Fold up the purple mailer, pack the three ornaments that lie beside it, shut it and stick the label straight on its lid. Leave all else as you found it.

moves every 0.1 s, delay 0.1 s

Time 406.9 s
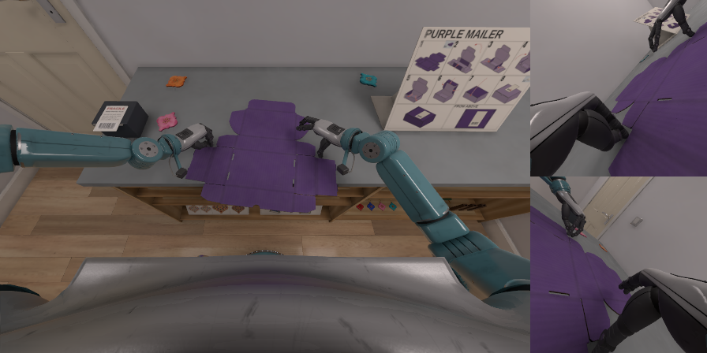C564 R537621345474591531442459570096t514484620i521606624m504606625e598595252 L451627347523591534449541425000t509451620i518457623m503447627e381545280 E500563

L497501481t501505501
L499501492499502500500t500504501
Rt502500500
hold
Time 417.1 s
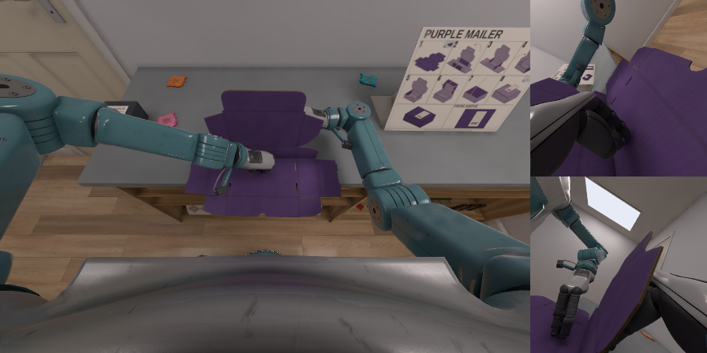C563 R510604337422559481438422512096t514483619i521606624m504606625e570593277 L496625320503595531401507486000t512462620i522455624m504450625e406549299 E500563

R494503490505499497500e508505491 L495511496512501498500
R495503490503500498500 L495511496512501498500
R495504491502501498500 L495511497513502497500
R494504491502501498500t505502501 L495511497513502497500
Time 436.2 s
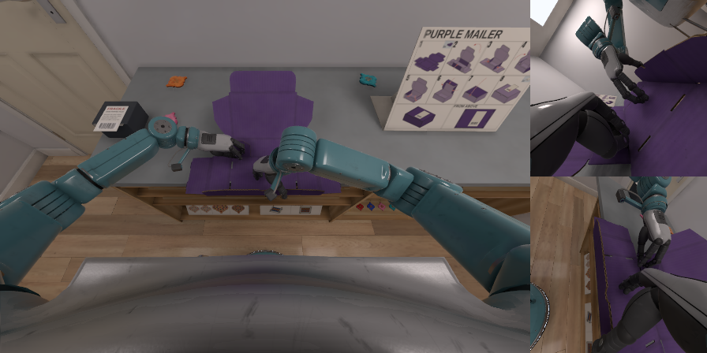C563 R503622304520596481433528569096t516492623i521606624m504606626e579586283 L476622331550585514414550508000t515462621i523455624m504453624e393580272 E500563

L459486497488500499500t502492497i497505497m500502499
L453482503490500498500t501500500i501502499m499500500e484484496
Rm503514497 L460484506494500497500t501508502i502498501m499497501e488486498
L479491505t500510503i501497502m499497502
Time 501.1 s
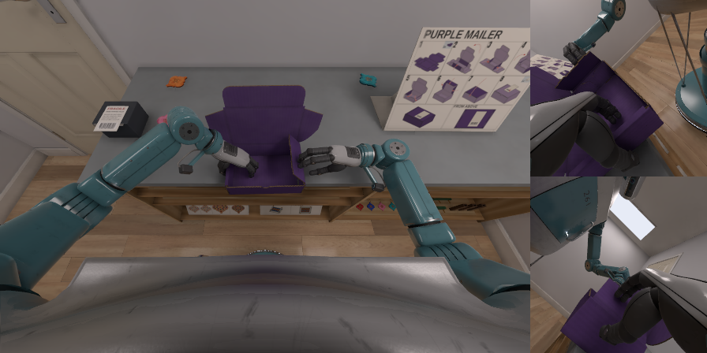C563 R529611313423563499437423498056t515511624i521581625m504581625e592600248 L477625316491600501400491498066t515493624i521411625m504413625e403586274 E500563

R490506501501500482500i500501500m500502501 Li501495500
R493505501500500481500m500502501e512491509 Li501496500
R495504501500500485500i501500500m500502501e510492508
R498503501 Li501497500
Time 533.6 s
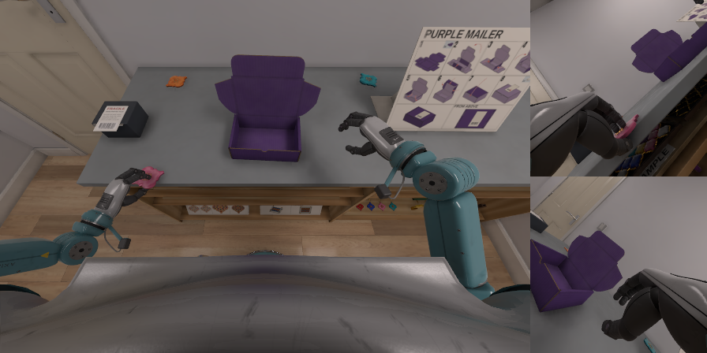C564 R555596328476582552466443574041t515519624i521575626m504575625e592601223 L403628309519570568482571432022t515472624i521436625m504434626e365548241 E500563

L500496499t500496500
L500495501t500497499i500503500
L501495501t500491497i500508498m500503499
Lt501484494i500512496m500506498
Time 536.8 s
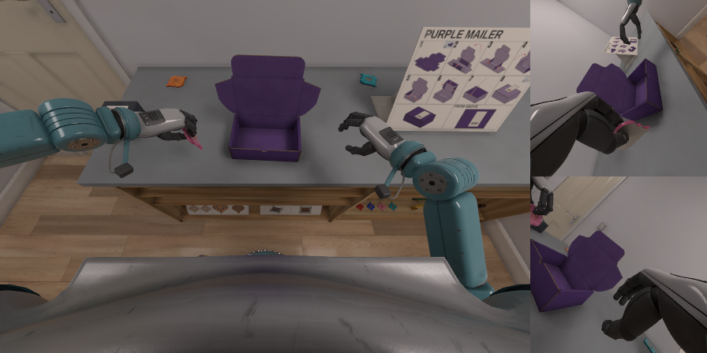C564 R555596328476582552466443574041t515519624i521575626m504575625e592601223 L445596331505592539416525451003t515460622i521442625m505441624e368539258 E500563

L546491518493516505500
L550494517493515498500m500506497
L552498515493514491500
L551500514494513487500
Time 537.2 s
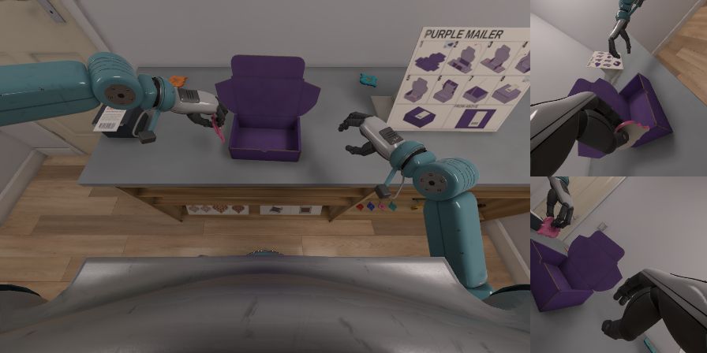C564 R555596328476582552466443574041t515519624i521575626m504575625e592601223 L466593339507596527405515472003t515460623i521442625m504441624e380535279 E500563

L551502514494512486500
L551503513494512486500
L551503513493512485500
L550505513494512486500e545535520
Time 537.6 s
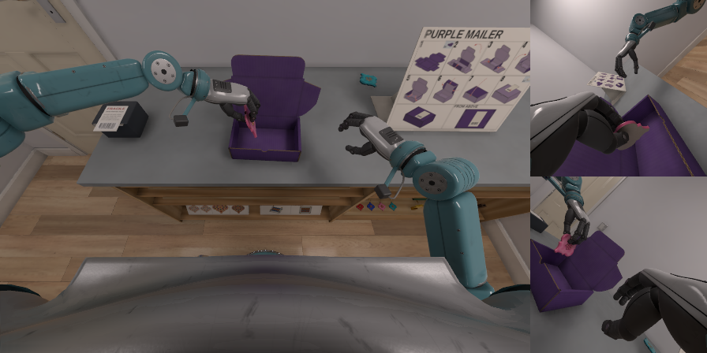C564 R555596328476582552466443574041t515519624i521575626m504575625e592601223 L489594344530594515406532488003t515460623i521442625m504442624e394544292 E500563

L549510512495511487500e549532517
L541517509496508490500
L529524504498504494500
L519528501
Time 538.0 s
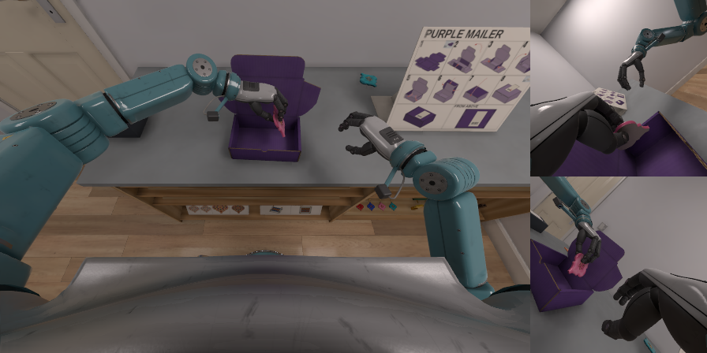C564 R555596328476582552466443574041t515519624i521575626m504575625e592601223 L508599348546589502411546497003t515460623i521442625m504442624e413558299 E500563

L514531500
L511526500500500500500
L506518500t501489496m500506497
L503513500
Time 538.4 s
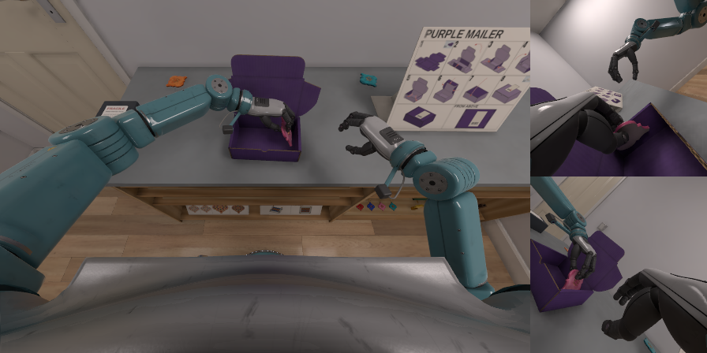C564 R555596328476582552466443574041t515519624i521575626m504575625e592601223 L514610348548588501412548498003t515460623i521442625m504442624e423566298 E500563

L502512500
L502508500
L501503500
hold
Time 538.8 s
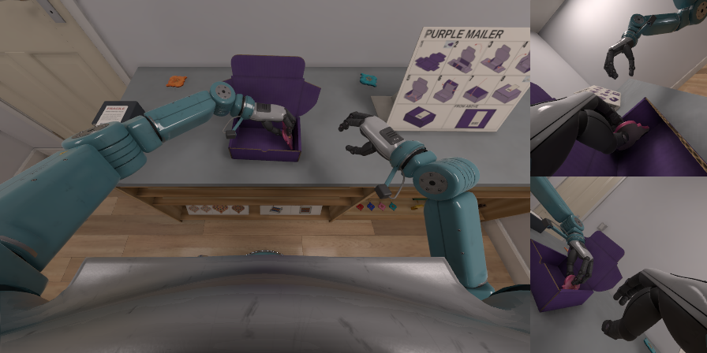C564 R555596328476582552466443574041t515519624i521575626m504575625e592601223 L515614348547588501412547498003t515460623i521442625m504442624e425569297 E500563

hold
L500500500t501492498i500509497m500505498
Lt500498499i500502499m500501499
Lt500501500i500499500m500499500
Li500498500m500498500
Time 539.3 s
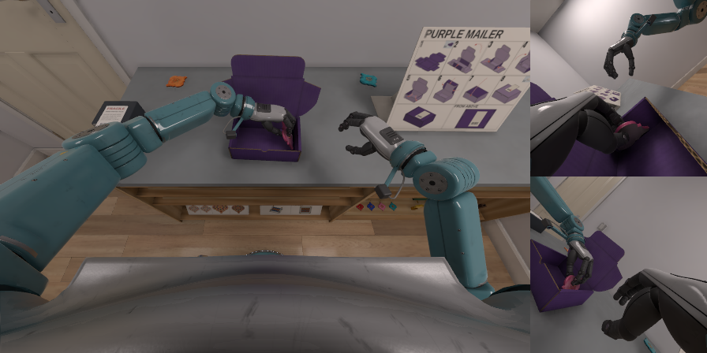C564 R555596328476582552466443574041t515519624i521575626m504575625e592601223 L515614348547588501412547498004t515461623i521443625m504442624e426569297 E500563

Lt500501500i500498500m500498500
Lt500502500i500497500m500497500
Lt500508500i500494500m500493500
Lt500515501i500488500m500488501
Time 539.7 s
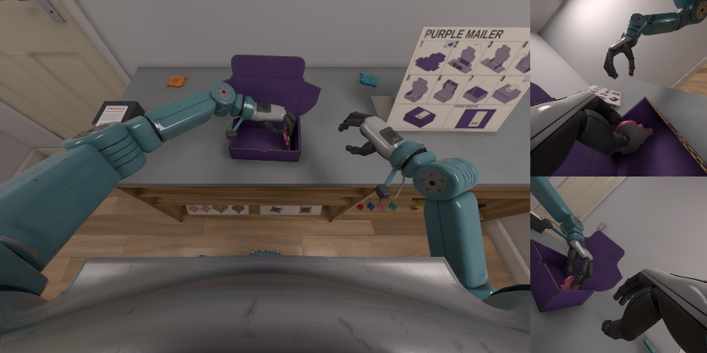C564 R555596328476582552466443574041t515519624i521575626m504575625e592601223 L515614348547588501412547498008t515463623i521440625m504439624e426569297 E500563

Lt500519501i500484500m500484501
Lt500517501i500486500m500487501
hold
Lm500496500
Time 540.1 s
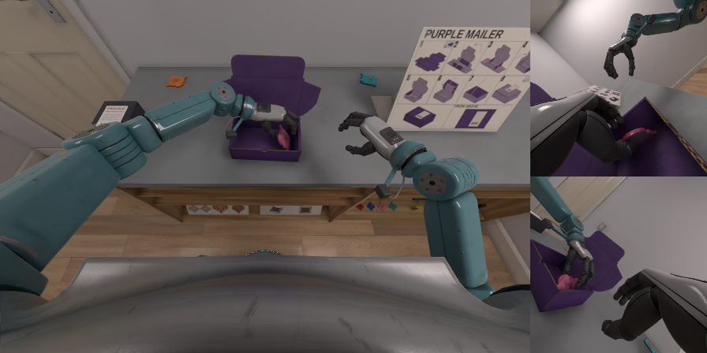C564 R555596328476582552466443574041t515519624i521575626m504575625e592601223 L515614348547588501412547498043t515481624i521424625m504423625e425569297 E500563

hold
hold
hold
L500501500
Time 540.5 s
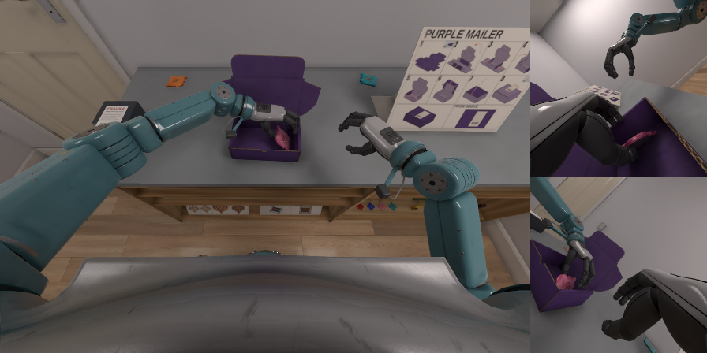C564 R555596328476582552466443574041t515519624i521575626m504575625e592601223 L515614348547588501412547498052t515487624i521421625m504419625e425569297 E500563

L499502500
L497503500
L495504500
L493505500
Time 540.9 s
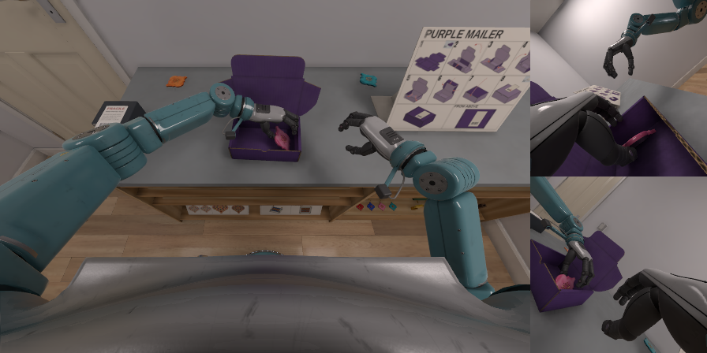C564 R555596328476582552466443574041t515519624i521575626m504575625e592601223 L514615348547588501412547498052t515487624i521421625m504419625e425569297 E500563

L493505500
L493506500e496499499
L494506500
L495507500
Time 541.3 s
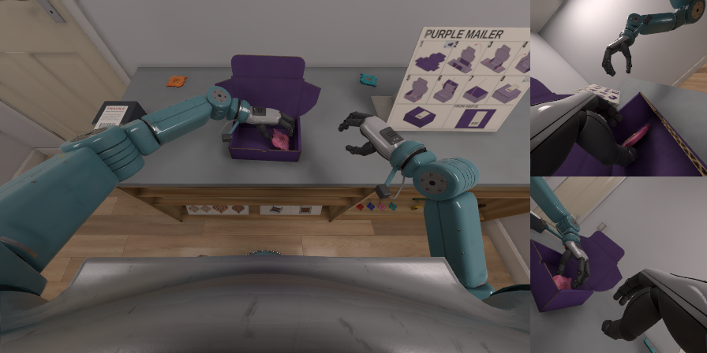C564 R555596328476582552466443574041t515519624i521575626m504575625e592601223 L511618348547588501412547498052t515487624i521421625m504419625e424570296 E500563

L495508499
L493508500
L492507500
L492505500
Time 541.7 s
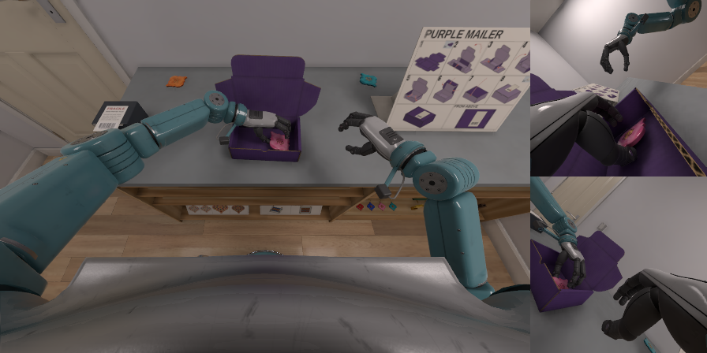C564 R555596328476582552466443574041t515519624i521575626m504575625e592601223 L509621348547588501412547498052t515487624i521420625m504419625e423571296 E500563

L493503500
L494502500
L494498500t500501500
L494487500
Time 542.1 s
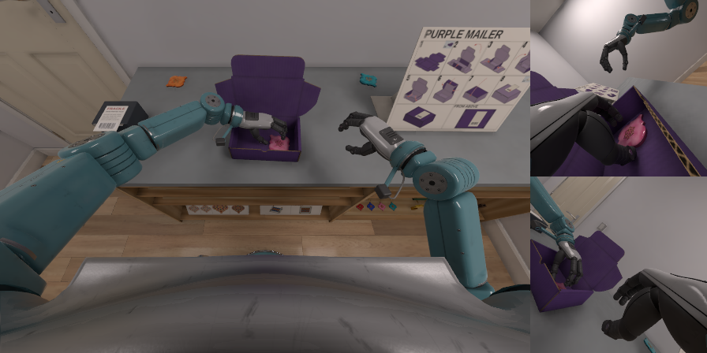C564 R555596328476582552466443574041t515519624i521575626m504575625e592601223 L506622348547588501412547498050t515485624i521420625m504419625e422572295 E500563

L494474499
L491465498
L487460496e474478502
L481458495e471476500
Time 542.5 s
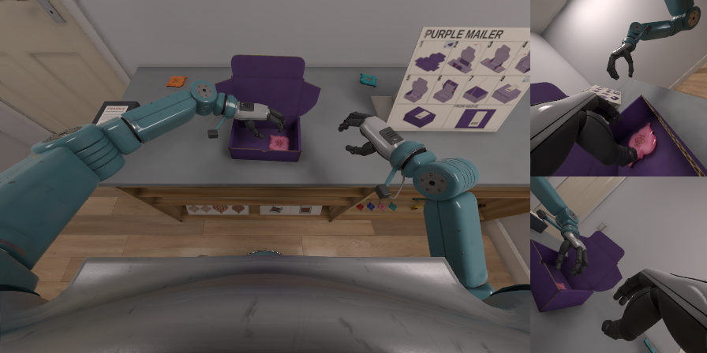C564 R555596328476582552466443574041t515519624i521575626m504575625e592601223 L502610347547588502412547498052t515487624i521420625m504419625e416568295 E500563

L476461494e470478496
L468470492e468484490
L460479491e467489485
L455485491e468492481
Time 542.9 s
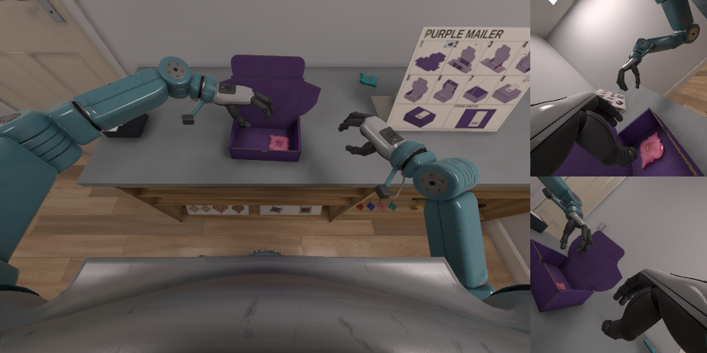C564 R555596328476582552466443574041t515519624i521575626m504575625e592601223 L493597345547588502412547498052t515487624i521420625m504419625e402559293 E500563

L458489493e473493482
L475494495
hold
L500500500
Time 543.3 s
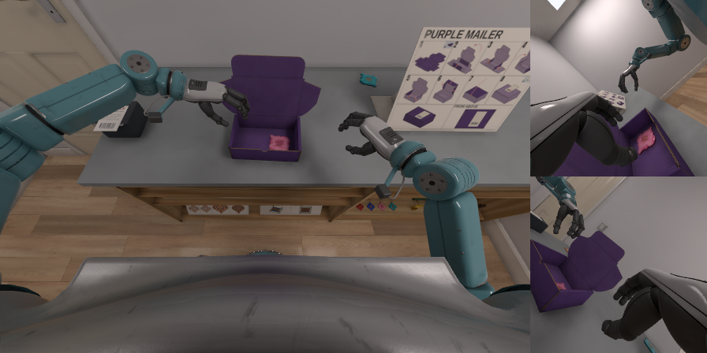C564 R555596328476582552466443574041t515519624i521575626m504575625e592601223 L477592342547588502412547498052t515487624i521420625m504419625e392556287 E500563

hold
Rm500501500 Li500499500
R504499502499500500500t500494501i500506500m500506500 L488500501499495501500t500506500i500493500m500494500
R509498505498501499500t500488501i500512500m500512500 L470500502497488503500t500512500i500488500m500489500
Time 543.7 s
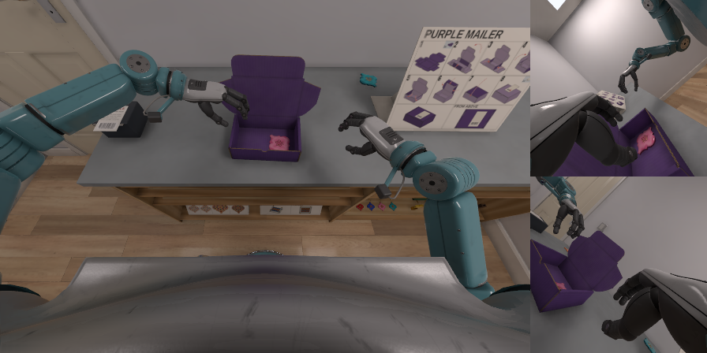C564 R555596328476582552466443574042t515519624i521575626m504575625e592601223 L477592342547588502412547497052t515487624i521420625m504419625e391556287 E500563

R513498506497501499500t500484501i500516500m500516500 L456500503496484505500t500516500i500484500m500484500
R514498507496501499500t500482500i500517500m500517500 L452500502495483505500t500516500i500484500m500484500
R515498507495501498500t500483499i500516500m500517500 L452500502495482505500t500511499e474484474
R515498507496501498500 L452500503495482505500e477483474
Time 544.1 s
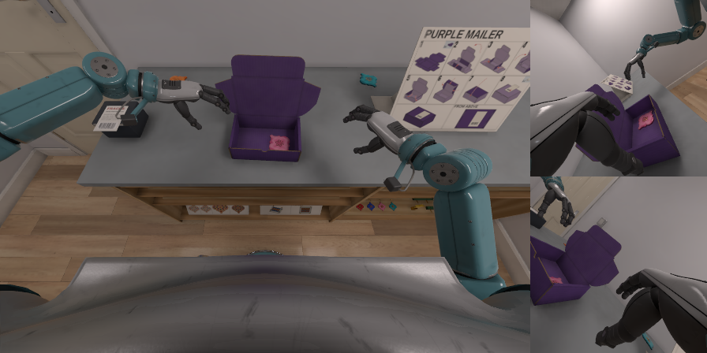C564 R560595330478584549466446577074t515503625i521592626m504591626e596600226 L461592343541591506412542477085t515503625i521403625m504403625e382552278 E500563

R515498507496501498500i500505499 L452499503496482505500t500502500e480484475
R515498507496501498500 L453499503496482504500e483486476
R515498507496501498500 L453500503495482504500
R515498507496501498500 L453500503495482505500
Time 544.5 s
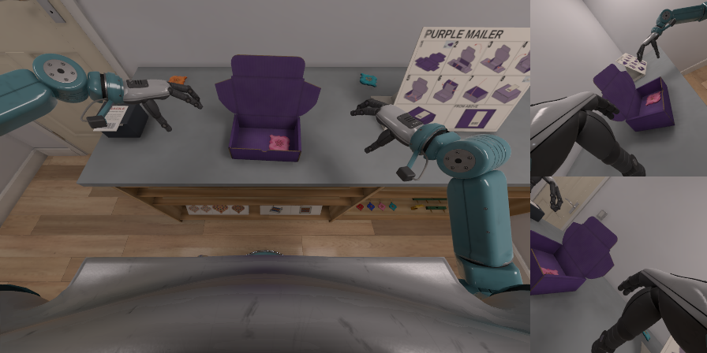C564 R567594333481588543465453581096t515491624i521602625m504603626e601597231 L438592344532594510420533449096t515509624i521398625m504398625e373546267 E500563

R515498507496501498500 L453500503495483505500
R515498507496502499500 L453499504495483505500
R514498507496502499500e505495511 L455500505495482505500
R514498507496501498500 L458501508496482505500
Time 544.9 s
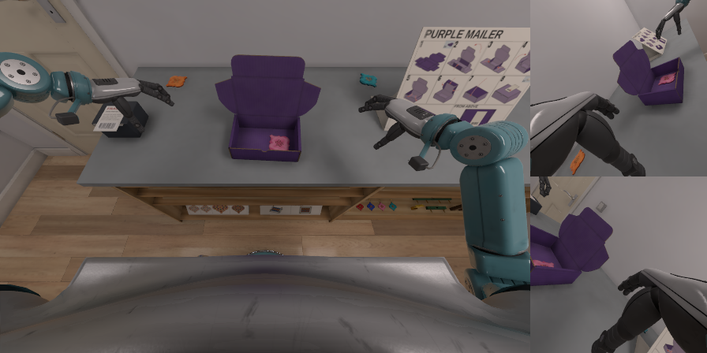C564 R573594336484591538466458584096t515491624i521602625m504603626e605594236 L418592346523597510434523428096t515509624i521398625m504398625e368542259 E500563

R515498507496501498500 L466504515496482505500
R515498507496501498500 L477507524495482505500
R515498508496501498500 L489509534495482506500
R514498508496501498500 L498511541495482506500e517500536
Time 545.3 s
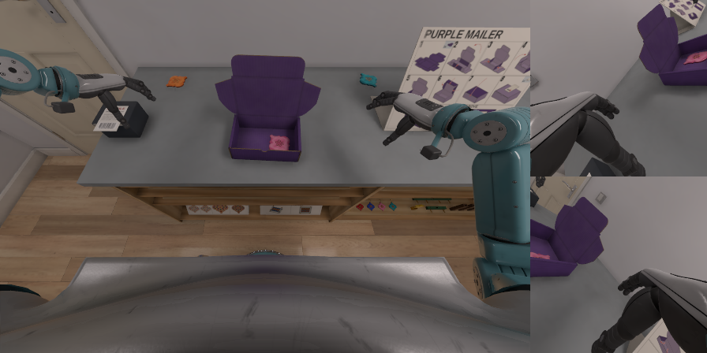C564 R580593338487593533466465587096t515491624i521602625m504603626e608591240 L405594353514599508454514412096t515509624i521398625m504398625e368540259 E500563

R515499507496501498500 L503512546496482505500e523499542
R515498507496501499500 L505513548496482505500
R515498507496501499500 L505513548496482506500
R514498507496501498500 L505514547496483506500
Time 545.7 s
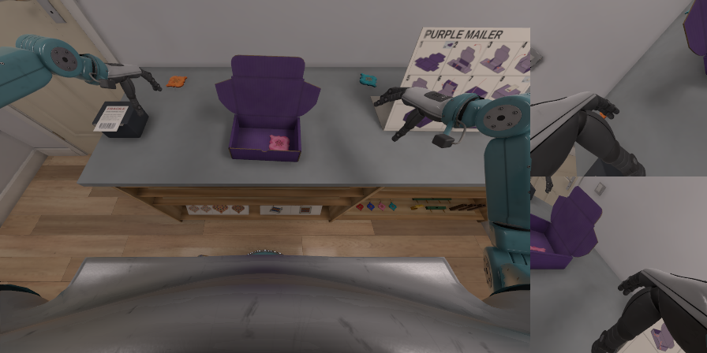C564 R585592341489595528467470589096t515491624i521602625m504603626e611587244 L405599370507600504475505403095t515509624i521398625m504398625e377541276 E500563

R511498505 L505510535497487504500
L504505517
R501500500
L500500500501500501500
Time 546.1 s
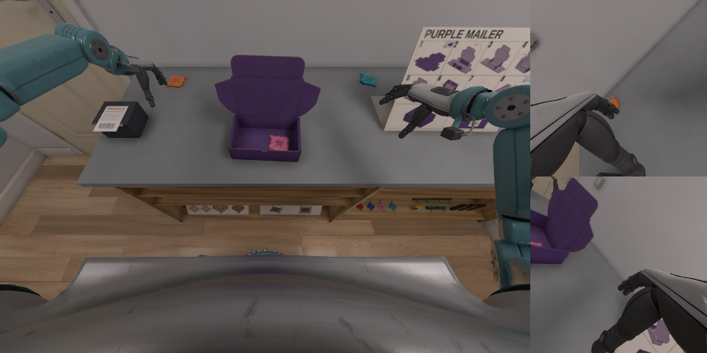C564 R590592343491596525467474591096t515491624i521602625m504603626e613584247 L406603384501600500493500400095t515509624i521398625m504398625e390543289 E500563

hold
hold
B501501500
B509502500
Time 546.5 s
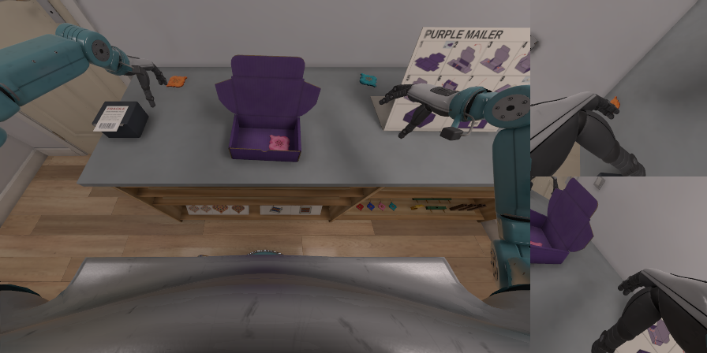C564 R590592343491596525467473591096t515491624i521602625m504603626e613584247 L406603384500600500493500400095t515509624i521398625m504398625e390543289 E500563

B522504500
B537506500
B548507499
B555508499
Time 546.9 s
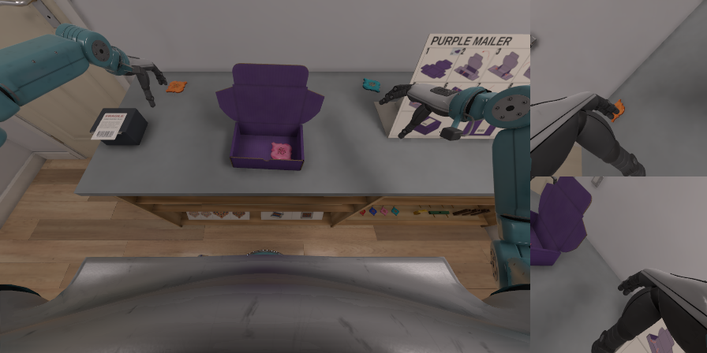C563 R590592343491596525467473591096t515491624i521602625m504603626e613585245 L406603384500600501493501400095t515509624i521398625m504398625e391543287 E500563

B557509499
B556509500
L500500500 B550508500
B539506500
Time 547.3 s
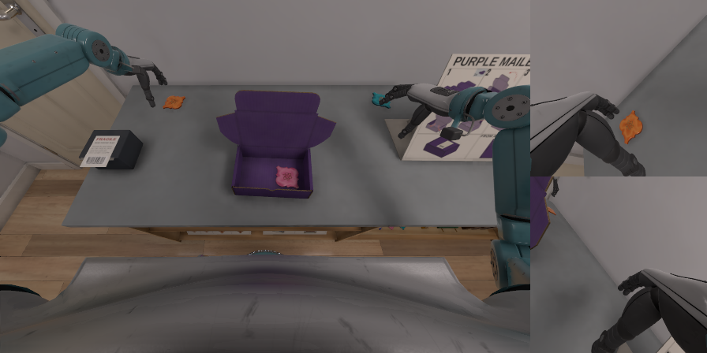C564 R590592343491596525467474591096t515491624i521602625m504603626e613584244 L406603384500600500493500400095t515509624i521398625m504398625e391543286 E500563

B526504499
B512502499
hold
hold
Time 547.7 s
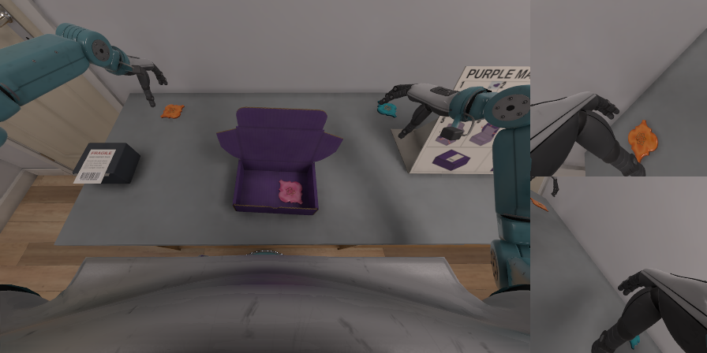C564 R590592343491596525467474591096t515491624i521602625m504603626e613584247 L406603383500600500493500400095t515509624i521398625m504398625e390542289 E500563

hold
hold
hold
hold
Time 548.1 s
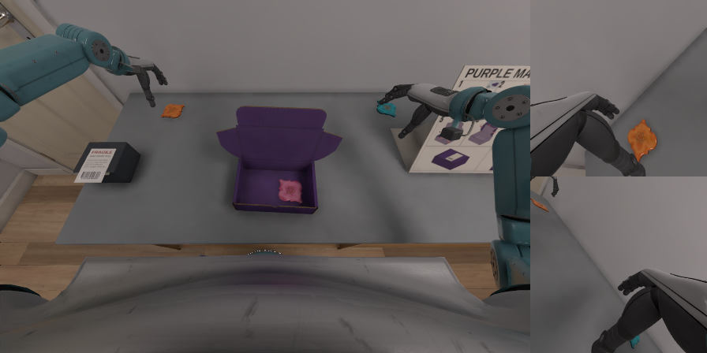C564 R590592343491596525467473591096t515491624i521602625m504603626e613584247 L406603384500600500493500400095t515509624i521398625m504398625e390543289 E500563

hold
R500499500 L500499500
Re502502502 Le498502500
Re503505503 Le496504500
Re504508505 Le494506500
Re505509506 Le493507500
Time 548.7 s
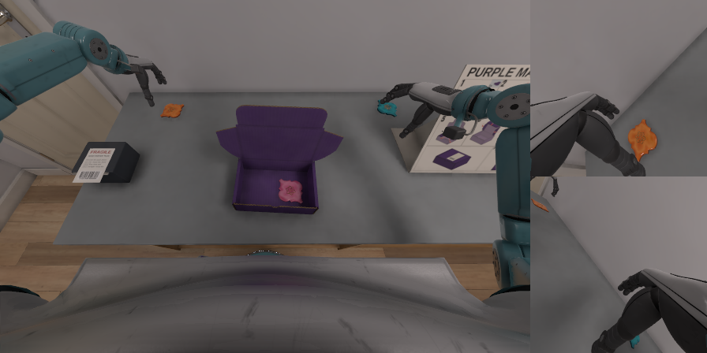C564 R590590342491596525467474591096t515491624i521602625m504603626e613584247 L406601383500600500493500400095t515509624i521398625m504398625e390542289 E500563

R500498500e506510508 L500498500e492509500
Re507511509 Le492511500
Re507512509 Le491512500
Re507512510 Le492513501
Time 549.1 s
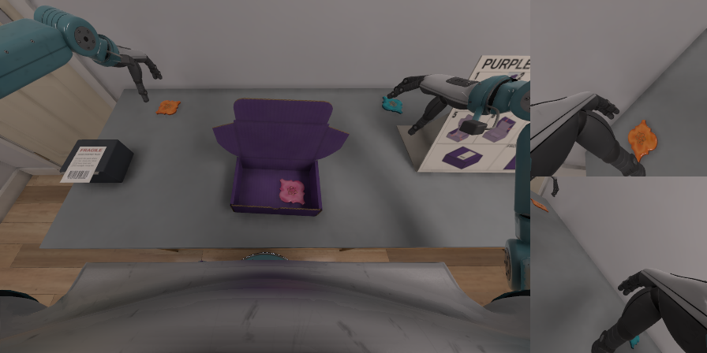C564 R590584340491596525467473591096t515491624i521602625m504603626e616582247 L406595380500600501493501400095t515509624i521398625m504398625e386540286 E500563

Re507512510 Le492513501
R500500500e507512510 L500500500e493513501
Re506511510 Le494513501
Re506509509 Le495512502
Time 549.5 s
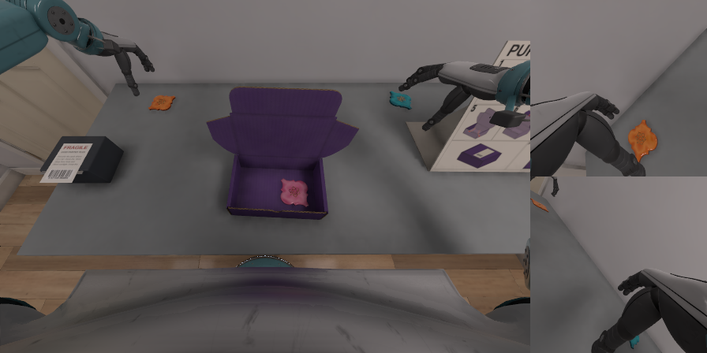C564 R590575335491596525467473591096t515491624i521602625m504603626e619578247 L406585376500600501493501400095t515509624i521398625m504398625e383536282 E500563

R500500500e505508508 L500500500e496510502
Re504507507 Le497509501
Re503505505 L500501500e498507501
R500501500 L500501500e499504502
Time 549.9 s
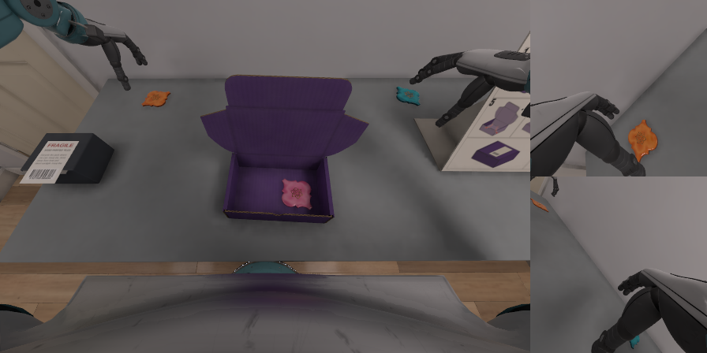C564 R590567331491596525467473591096t515491624i521602625m504603626e621574246 L406578372500600501493501400095t515509624i521398625m504398625e381533279 E500563

hold
hold
hold
hold
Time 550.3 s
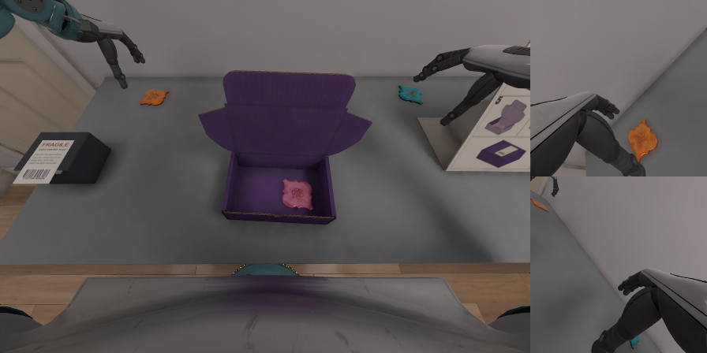C564 R590565330491596525467473591096t515491624i521602625m504603626e621572246 L406576371500600500493500400095t515509624i521398625m504398625e381532278 E500563

R505505509499507501500 L500503500
R509508518497515501500 L500504500
R511509522496519501500 L499505500
R511508521497519501500 L499505500
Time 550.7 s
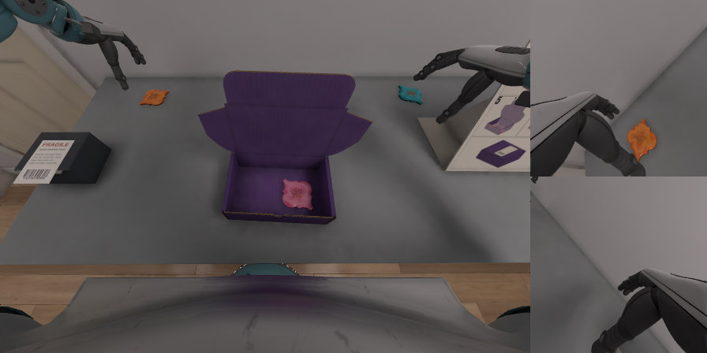C564 R592567335493597523480476595096t515491624i521602625m504603626e621572248 L406577371500600500493500400095t515509624i521398625m504398625e381532278 E500563

R511509521497518501500 L499505500
R510509521497518501500 L499505500
R510509521497519501500 L499505500
R510509521497519501500 L499504500
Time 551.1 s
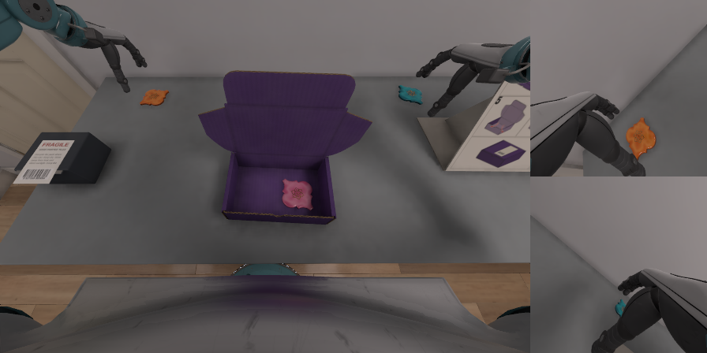C564 R596571342497598520503480598096t515491624i521602625m504603626e619571255 L406579371500600500493500400095t515509624i521398625m504398625e381533277 E500563

R511509521497518501500 L499504500
R511509521497518501500 L499505500
R511509521497519501500 L499505500
R511509522497519501500 L500504500
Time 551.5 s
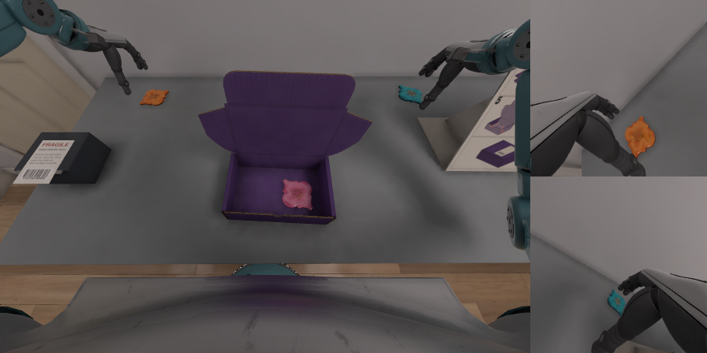C564 R601575352500599515533486593096t515491624i521602625m504603626e614571264 L406581371500600500493500400095t515509624i521398625m504398625e381533277 E500563

R511509522497518501500 L500504500
R511509521497518501500 L500505500
R511509521497518501500 L499505500
R511509521497518501500 L499504500
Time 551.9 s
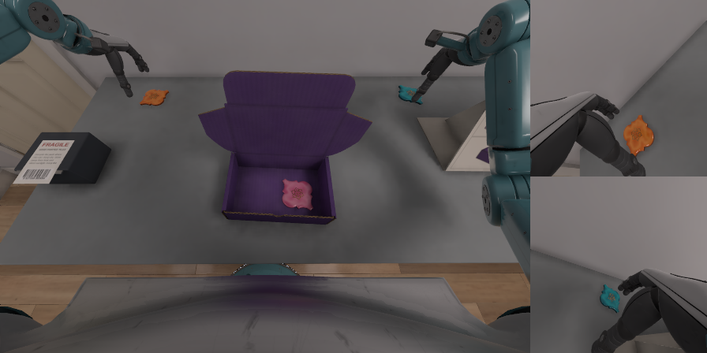C564 R606578360501599510554491583096t515491624i521602625m504603626e607570273 L405582371500600500493500400095t515509624i521398625m504398625e380534277 E500563

R511509521497519501500 L499504500
R511509521497519501500 L499505500
R511509522497518501500 L499505500
R511509522497518501500 L499504500499499500500
